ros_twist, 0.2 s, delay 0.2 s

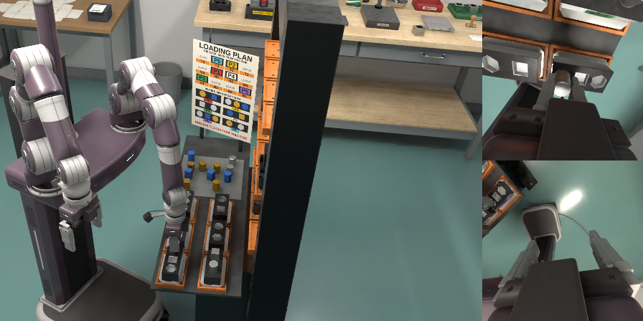R 274 -291 360, 0 1 -100, -1 -100 -1, 94. L 359 23 84, 0 0 -100, 42 -91 0, 29. Base. Camera 1048 -1012 1399, -33 72 -60, 88 46 7

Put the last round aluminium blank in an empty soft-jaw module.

right_twist: {linear: {x: 0.000, y: 0.000, z: 0.000}, angular: {x: 0.00, y: 0.00, z: 0.00}}
right_gripper: {position: 0.094}
left_twist: {linear: {x: -0.003, y: 0.000, z: -0.025}, angular: {x: 0.00, y: 0.00, z: 0.00}}
left_gripper: {position: 0.000}
cmd_vel: {linear: {x: 0.000, y: 0.000}, angular: {z: 0.00}}
